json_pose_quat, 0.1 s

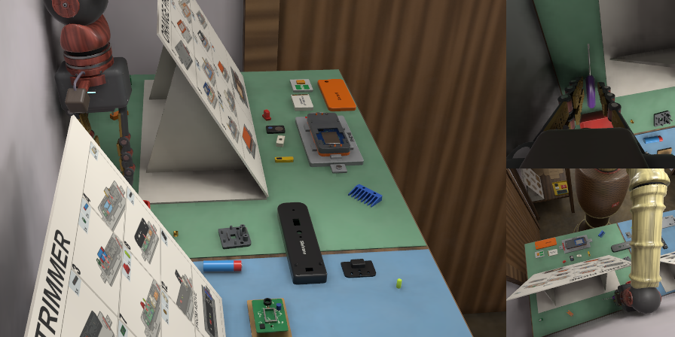R 725 -348 830, -9 3 -100, -94 33 9, 28. Base. Camera 839 571 1418, -29 -80 -53, -94 33 2
{"arm": {"position": [0.725, -0.348, 0.830], "rotation": [0.026, 0.576, -0.816, -0.038], "gripper": 0.028}, "base": [0.000, 0.000, 0.000]}

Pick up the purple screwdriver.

{"arm": {"position": [0.726, -0.348, 0.822], "rotation": [0.033, 0.575, -0.816, -0.045]}}
